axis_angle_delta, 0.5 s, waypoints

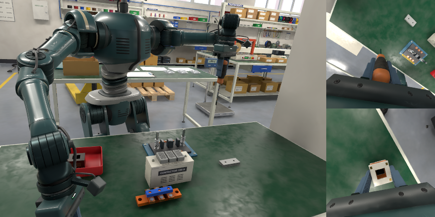R 606 -465 32, 24 7 -97, 76 -64 14, 48. L 418 256 299, 0 0 -100, 6 -100 0, 29. Base. Camera 960 -567 470, -69 63 -35, 65 75 8

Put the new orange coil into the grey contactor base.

right position: -2.7 5.9 5.6; rotation: -0.05 -0.03 1.00 2.5; gripper: 3.9
left position: -0.1 0.0 0.1; gripper: 0.1
base: 0.0 0.0 0.0
